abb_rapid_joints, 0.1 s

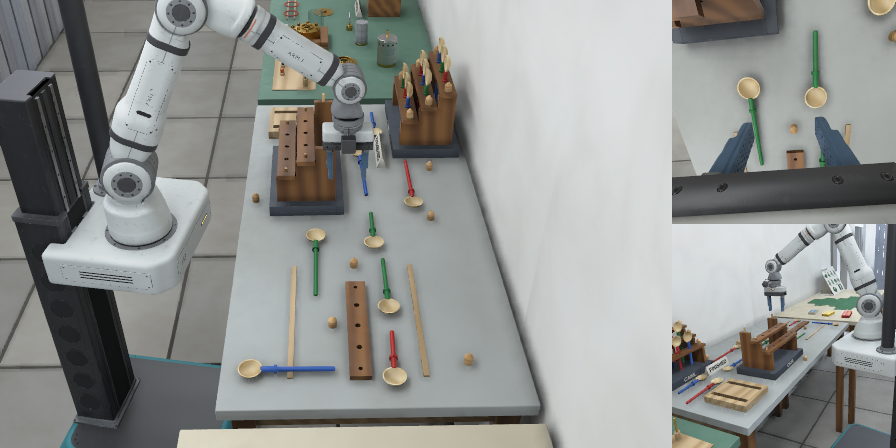R joints -15 18 108 0 55 94, 525 126 1048, -1 0 -100, 98 19 0, 64. Torso joints 517. Base. Camera 722 -1274 1969, -12 79 -60, 99 16 0
MoveAbsJ [-15.0,18.0,107.5,0.4,54.7,94.0], vmax, fine, tool0;
g_MoveTo 63.8;
Set_torso [517.3];
Set_base [0.0,0.0,0.0];

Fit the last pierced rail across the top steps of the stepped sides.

MoveAbsJ [-8.9,19.4,106.5,0.0,54.1,88.0], vmax, fine, tool0;
Set_base [0.2,0.0,0.0];
